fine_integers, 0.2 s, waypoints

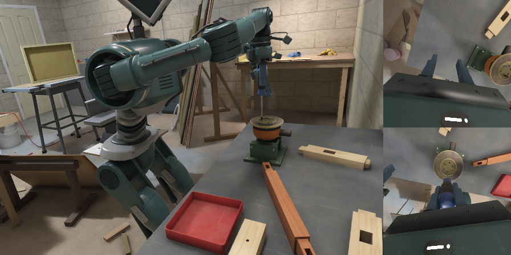R 433 86 1049, 1 1 -100, 25 -97 0, 28. L 456 300 958, 31 0 -95, -3 -100 -1, 46. Base. Camera 464 -837 1227, -30 89 -34, 95 28 -10
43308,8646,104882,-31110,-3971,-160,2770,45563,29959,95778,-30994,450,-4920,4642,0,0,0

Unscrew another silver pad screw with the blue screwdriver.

43349,8657,104680,-30987,-4823,-98,22,45551,29964,95751,-30995,449,-4915,4642,-10,-3,1
